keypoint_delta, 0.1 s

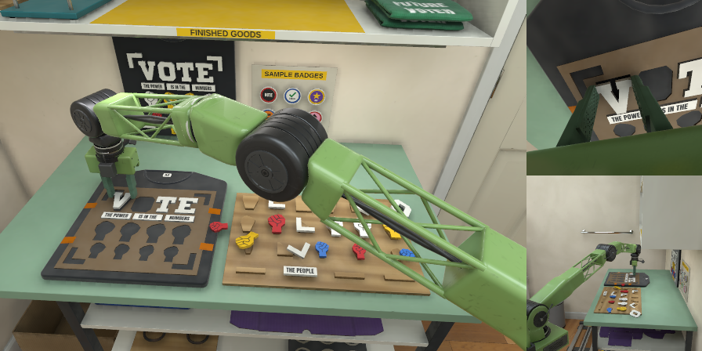R -360 619 716, 0 100 0, 100 0 -5, 49. Base. Camera 648, 1 61 80, 100 -2 0

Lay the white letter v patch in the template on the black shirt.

R500505500504501500495501500 B500500500
